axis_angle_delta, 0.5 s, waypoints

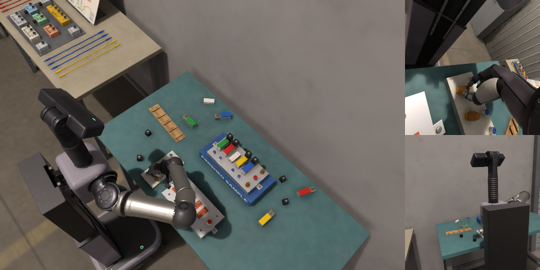R 288 -72 904, -1 0 -100, -57 82 1, 3, tips 13 29 103, 13 51 103, 6 37 61, -9 34 54. Base. Camera 65 -663 2323, 33 39 -86, 81 -59 4

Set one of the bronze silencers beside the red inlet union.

position: 0.0 0.0 -1.9; rotation: -0.40 -0.85 0.36 0.4; gripper: 1.7; thumb: -0.1 -1.0 0.2; index: -0.1 0.7 0.2; middle: 0.0 0.0 0.1; ring: 0.0 0.0 0.1
base: 0.0 0.0 0.0
